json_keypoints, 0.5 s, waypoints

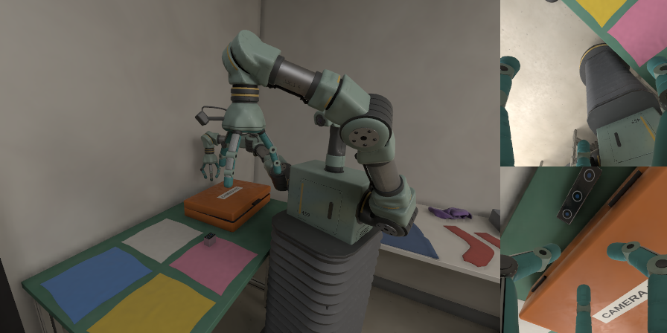R 58 -773 148, -1 9 -100, -50 86 8, 60, tips 0 -37 146, 33 19 146, -33 19 147. L 453 -1 465, 0 0 -100, 0 -100 0, 142, tips 0 82 147, 71 -41 147, -71 -41 147. Base. Camera 777 383 622, -64 -71 -28, -75 66 4
{"right": {"points": [58.6, -783.3, 267.8, 77.9, -807.0, 145.1, 38.1, -738.3, 151.4], "thumb": [0.0, -37.3, 146.2], "index": [33.1, 18.5, 146.2], "middle": [-32.9, 19.1, 146.5]}, "left": {"points": [453.4, -1.2, 585.1, 453.2, -82.0, 464.9, 453.3, 80.1, 465.2], "thumb": [0.0, 82.0, 146.6], "index": [71.1, -41.0, 146.5], "middle": [-71.1, -41.0, 146.5]}, "base": [0.0, 0.0, 0.000]}

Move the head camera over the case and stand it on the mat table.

{"right": {"points": [25.0, -840.1, 228.0, 39.5, -864.5, 104.8, 3.4, -794.2, 112.2], "thumb": [0.0, -37.4, 146.1], "index": [33.2, 18.7, 146.1], "middle": [-33.0, 19.3, 146.5]}, "left": {"points": [453.7, -1.0, 585.1, 453.6, -81.8, 465.0, 453.6, 80.3, 465.2]}}
